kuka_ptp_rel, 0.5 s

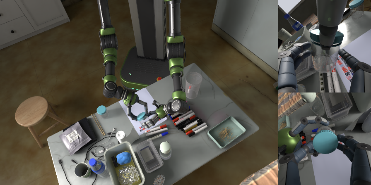R joints -20 31 59 68 -74 58, 656 156 144, 36 55 -75, 52 -79 -33, 51, tips 0 -33 145, 12 36 146, -12 35 146. L joints 16 27 55 48 -98 -36, 676 180 108, 59 -73 -33, -74 -33 -59, 68, tips 0 43 145, 12 -42 147, -12 -42 146. Torso joints 310. Camera 1139 417 1176, -51 -25 -82, -29 95 -12

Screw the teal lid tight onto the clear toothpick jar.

R: PTP_REL {A1 -0.99, A2 0.85, A3 0.60, A4 -7.29, A5 -3.76, A6 -4.79}
R: GRIP(36.7)
L: GRIP(68.3)
